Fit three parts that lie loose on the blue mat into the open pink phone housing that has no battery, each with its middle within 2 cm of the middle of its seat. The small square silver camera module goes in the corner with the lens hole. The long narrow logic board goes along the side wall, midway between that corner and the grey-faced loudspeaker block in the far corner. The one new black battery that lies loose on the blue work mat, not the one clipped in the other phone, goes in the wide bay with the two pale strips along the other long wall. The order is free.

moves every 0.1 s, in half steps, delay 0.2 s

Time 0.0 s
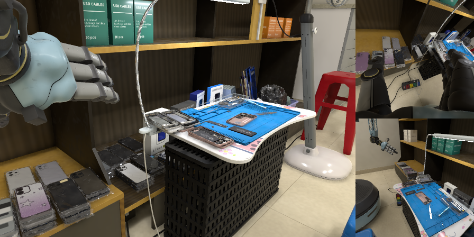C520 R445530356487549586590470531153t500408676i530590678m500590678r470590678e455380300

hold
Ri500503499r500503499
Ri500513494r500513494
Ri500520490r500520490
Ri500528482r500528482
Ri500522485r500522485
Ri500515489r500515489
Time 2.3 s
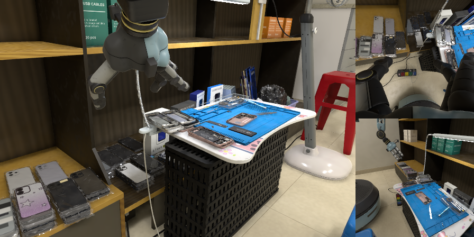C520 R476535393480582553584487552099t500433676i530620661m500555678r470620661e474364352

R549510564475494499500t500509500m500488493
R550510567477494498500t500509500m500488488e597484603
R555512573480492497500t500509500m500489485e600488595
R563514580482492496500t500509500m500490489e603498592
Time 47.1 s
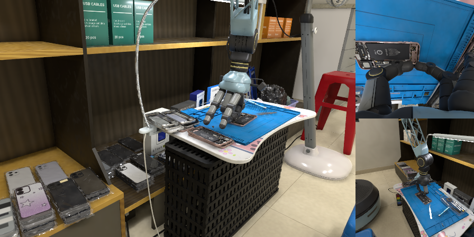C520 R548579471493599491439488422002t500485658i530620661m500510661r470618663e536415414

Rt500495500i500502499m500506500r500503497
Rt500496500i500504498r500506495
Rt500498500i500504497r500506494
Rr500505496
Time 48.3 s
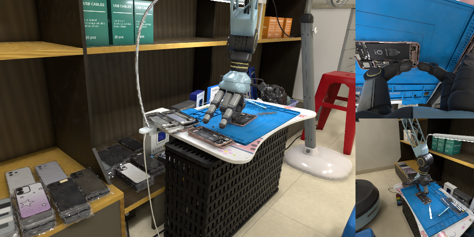C520 R548579471493599491439488422012t500481658i530622659m500517661r470622659e536415414

R500436494504500501500t500490500m500510500
R503422486513500500500t500488501m500511500
R502420482523502500500
R502430477532502499500t500494500
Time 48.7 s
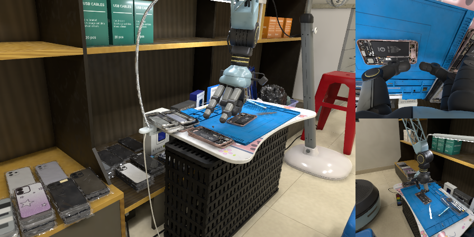C520 R548570470492599493439490421026t500475658i530622659m500524661r470622659e535402414

R504448478530502498500
R504466482522500499500t500499499
R502476488515500501500
R503484486511500500500
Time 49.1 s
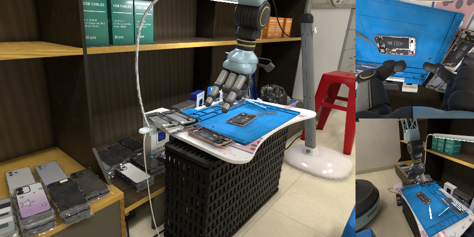C520 R549558467493599514438507422039t500468658i530622659m500530661r470623659e549381415

R503484486511500500500
R500482487511500500500
R503472491513500500500
R504464484516500502500e634494495
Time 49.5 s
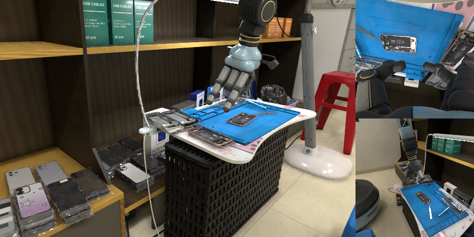C520 R549554464494597522438514422040t500467658i530622659m500530661r470623659e571376417

R503462480519500500500e629500491
R503462480518500502500e604500488
R501462479512500502500e571490487
R503468480508500501500
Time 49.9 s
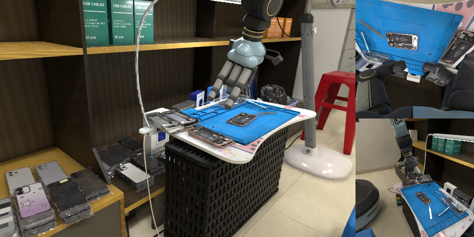C520 R550547461494594534438523425040t500467658i530622659m500530661r470623659e594375415

R502482488
hold
hold
hold
